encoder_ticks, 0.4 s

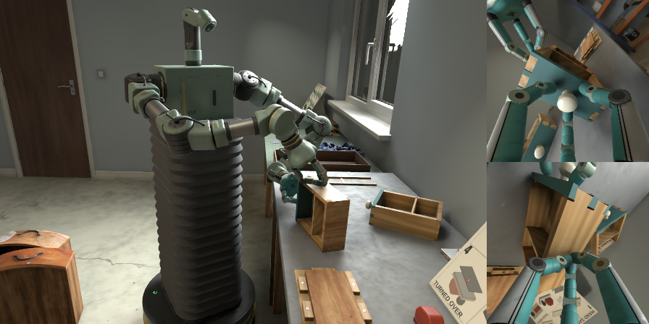R joints 73 -2 -71 71 89 -79 23, 582 188 990, 23 52 -82, 32 75 57, 0, tips 0 1 142, 6 8 146, -5 8 147. L joints 44 54 -106 117 -40 -86 -154, 478 214 901, 98 -22 0, -20 -86 -47, 42, tips 0 29 147, 25 -14 147, -25 -15 146. Torso joints 409. Base. Camera 1309 -466 1365, -84 45 -31, 47 88 1
2881,2029,1245,2852,3062,1145,2307,0,0,1,142,6,8,146,-5,8,147,2546,2661,841,3385,1594,1068,301,42,0,29,147,25,-14,147,-25,-15,146,409,0,0,2048

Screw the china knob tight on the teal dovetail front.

2877,2024,1241,2840,3060,1145,2301,1,0,-5,144,3,3,144,-2,2,145,2518,2672,878,3388,1575,1101,454,41,0,29,147,25,-14,146,-24,-15,146,408,0,0,2048
